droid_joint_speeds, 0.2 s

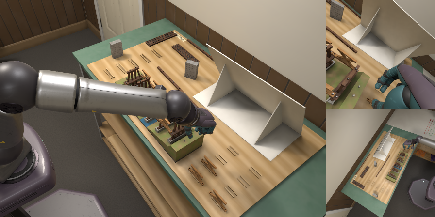R joints 54 34 29 82 6 39 -38, 578 -265 164, -5 1 -100, 100 2 -5, 21, tips 15 28 124, 23 64 126, 6 65 125, -10 40 66, -21 39 59. Torso joints 600. Base. Camera 193 -633 861, 39 55 -74, 82 -58 0

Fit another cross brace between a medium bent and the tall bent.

[0.11, 0.49, 0.01, -0.29, -0.03, -0.20, -0.26, 0.79, 0.000, 0.000, 0.000, 0.000, 0.000, 0.000, 0.000, 0.000, 0.000, 0.000, 0.000, 0.000, 0.000, 0.000, 0.000, 0.000, 0.000, 0.000, 0.00]
